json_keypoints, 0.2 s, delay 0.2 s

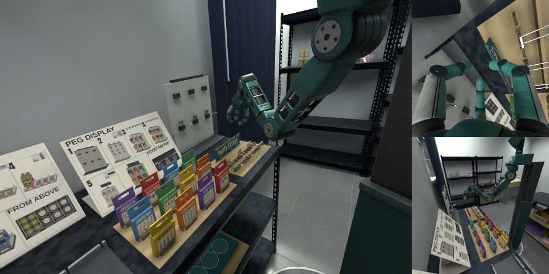R 621 -20 152, 28 15 -95, -84 51 -16, 40, tips 0 -28 153, 24 14 153, -24 14 152. Base. Camera -236 462 462, 88 -31 -37, -37 -92 -11
{"arm": {"points": [588.3, -38.6, 265.8, 646.6, -35.3, 156.8, 596.3, -5.0, 147.1], "thumb": [0.0, -28.1, 152.5], "index": [24.4, 14.1, 152.6], "middle": [-24.2, 14.0, 152.3]}, "base": [0.0, 0.0, 0.000]}

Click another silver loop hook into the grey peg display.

{"arm": {"points": [527.6, -59.9, 216.5, 571.1, -64.5, 100.9, 519.6, -34.8, 95.7], "thumb": [0.0, -27.8, 152.4], "index": [24.1, 13.7, 152.6], "middle": [-24.7, 14.2, 152.7]}}
